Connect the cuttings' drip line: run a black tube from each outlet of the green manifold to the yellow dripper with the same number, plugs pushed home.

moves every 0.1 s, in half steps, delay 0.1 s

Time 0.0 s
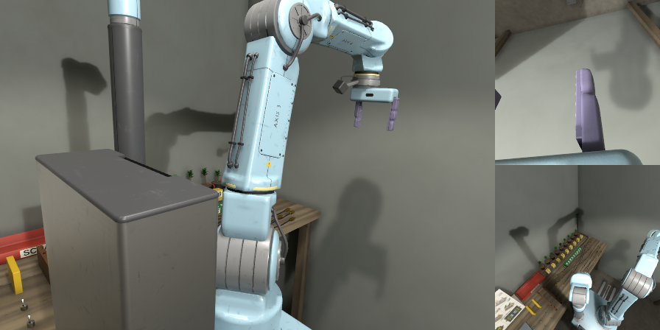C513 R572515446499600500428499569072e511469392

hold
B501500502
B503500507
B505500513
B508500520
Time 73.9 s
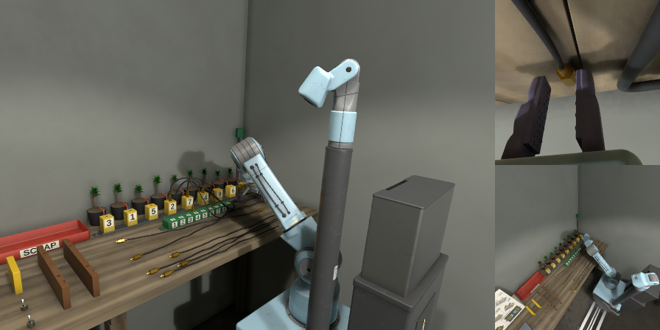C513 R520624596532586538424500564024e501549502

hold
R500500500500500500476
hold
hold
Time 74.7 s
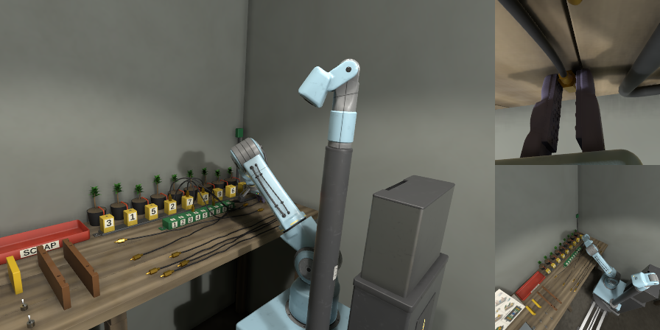C513 R521625596532586538424500564013e501549502

hold
R499470496499500503500
R498436487499502506500
R499410470499504513500
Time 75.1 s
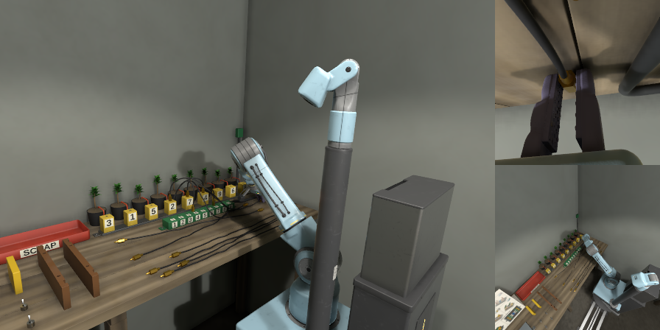C513 R521621596531587538424499565013e503545499

R496400455498504518500
R499390445497506521500
R495394446497506521500
R485400438495508525500
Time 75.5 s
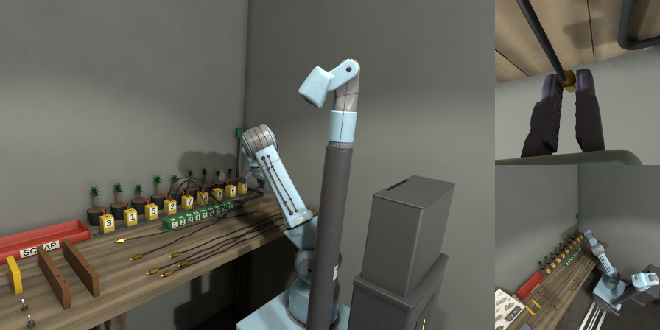C513 R520598586521591536427490568013e515531486

R469408426492510532500
R448432417490512536500
R430460407485514539500
R416484405484514540500
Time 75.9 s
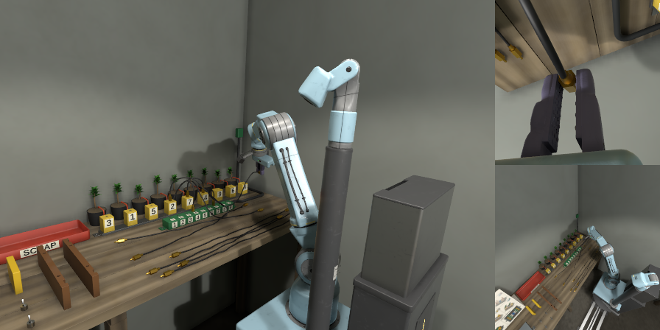C513 R512581569501596530437478574013e527522473

R410496404482514541500
R409500405482514541500
R406500404482514541500
R409500405484514540500
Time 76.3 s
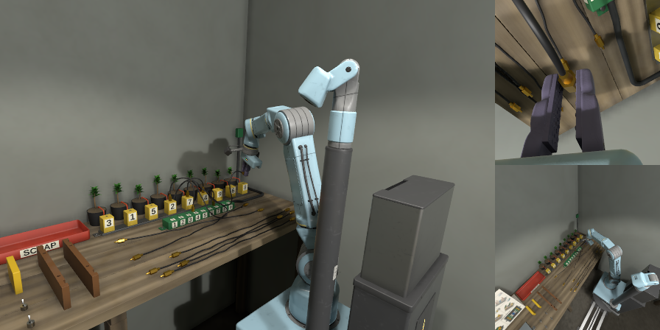C513 R493579547474595518453471584013e538517463

R406500407485512542500
R403498411483512543500
R397498420479514541500
R386498435476512540500
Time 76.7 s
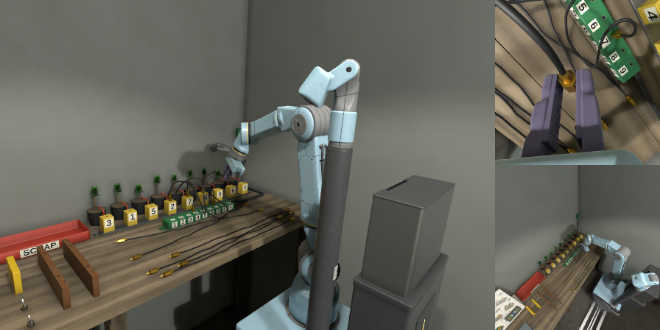C513 R473579527448585510471471591013e546515458

R382500454474510540500
R390520473473508538500
R406540486473506535500
R427564499474506532500e427524538
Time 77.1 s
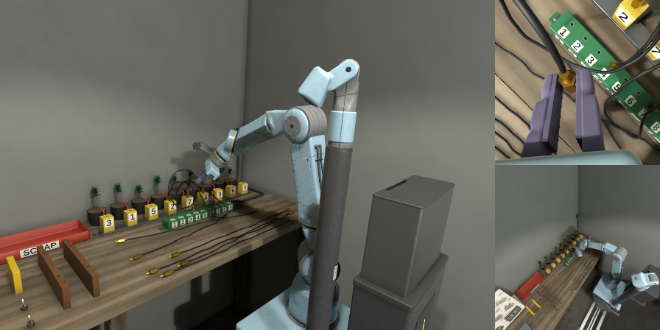C513 R450581518427568499484485598013e533518460

R447584504474506530500
R465588509480504523500
R472576509489502512500
R485550506496500505500
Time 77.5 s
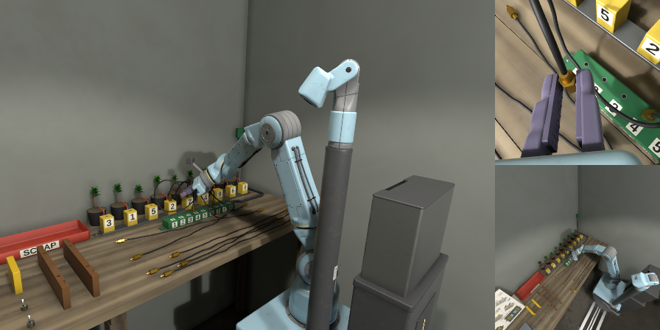C513 R439597519415553491489499599013e518524469

R494522502
hold
hold
hold
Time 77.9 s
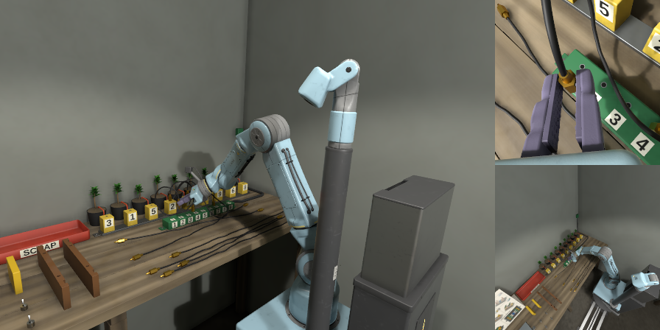C513 R437602519415552491489500599013e516525470

hold
hold
R491506523498502504500
R485516542497502507500
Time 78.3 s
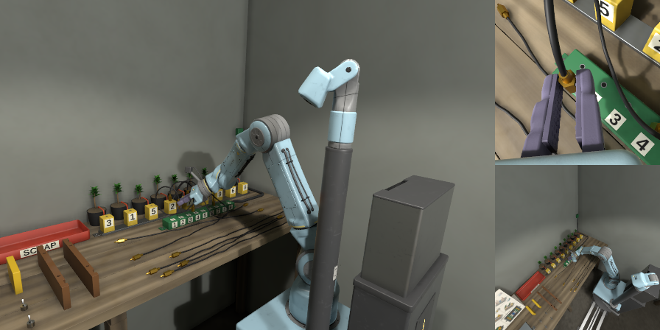C513 R437602519415551491489500599013e515526471

R486532536499500506500
R494538516
R499534506
R501524502
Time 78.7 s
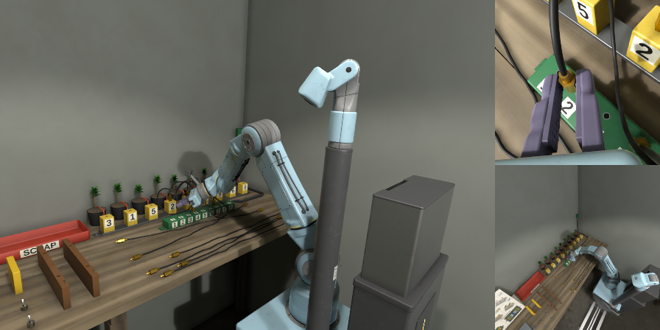C513 R435609526413548491489500599013e509531477

R500520500
R500518500
R500518500
R500524500499500496500
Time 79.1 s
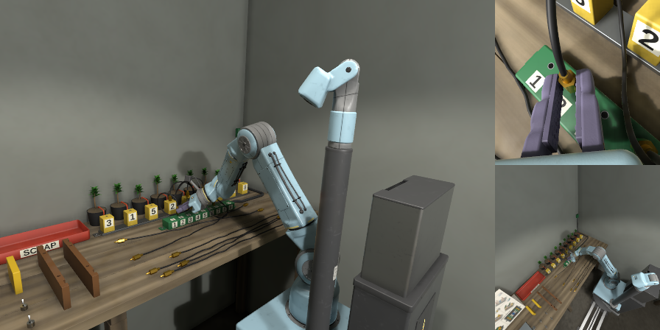C513 R435612526413548491490500599013e507532478

R500528500
R500532500
R500532500
R499528498
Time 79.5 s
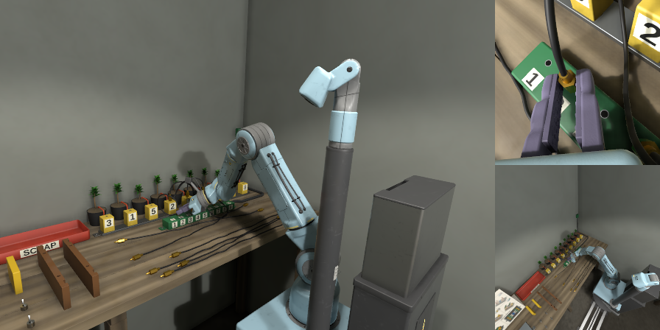C513 R435615526412547490490501599013e506533480

R499528498502500492500
hold
hold
R500514500501500494500
R500502500501500497500
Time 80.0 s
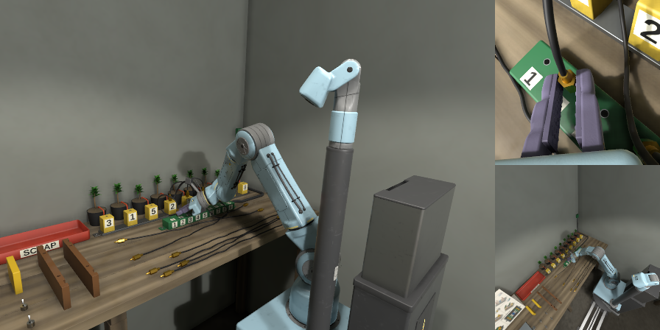C513 R435615526412547491490501599013e506533479

R500498500
R500496500
hold
hold
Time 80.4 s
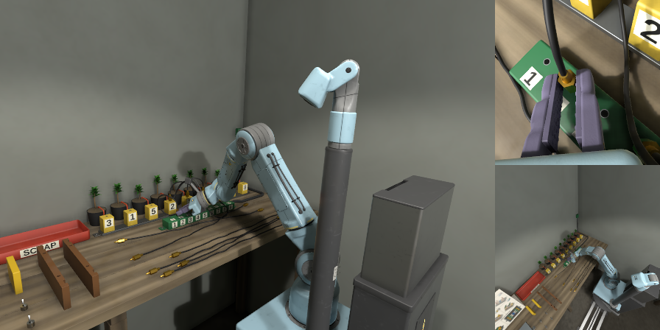C513 R435615526413548491490501599013e506533479

R500498500
R500500500500500500511
hold
hold
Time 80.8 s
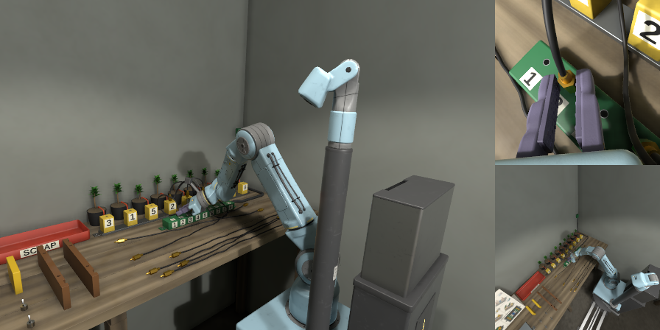C513 R435615526413548491490501599024e506533479

hold
R504498499
R522480504
R540456509
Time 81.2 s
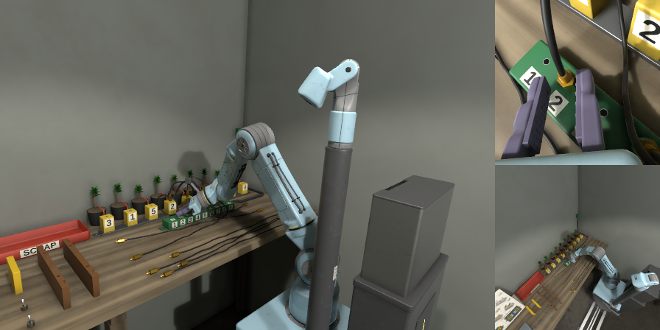C513 R436613526413548491490501599024e508532479

R549426508
R547404502502498496500
R542388491506498491500
R536388485510500486500
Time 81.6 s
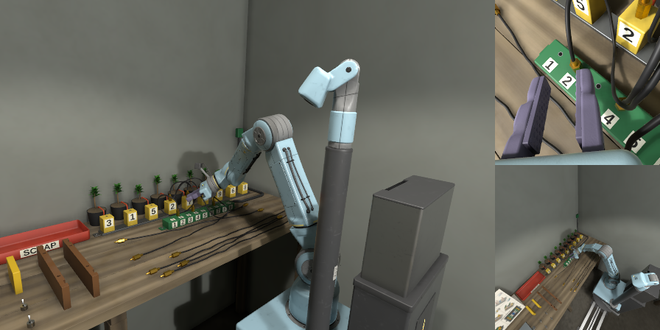C513 R447593527415551491489499599024e524523472

R544396490514498478500
R558412500517496472500
R572446514520494465500
R581486527521490459500
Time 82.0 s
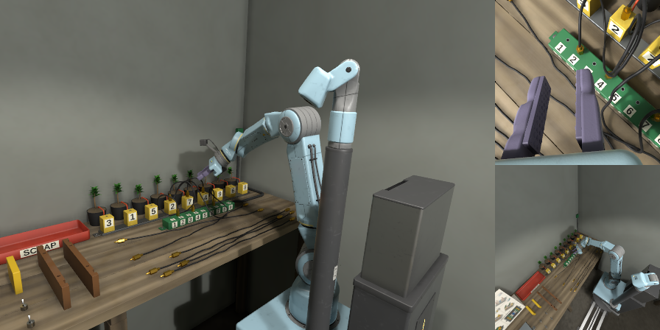C513 R459574526427568497485488598024e539517463

R586512538520490455500
R590522540520490455500
R591526542520488455500
R590526543520488455500
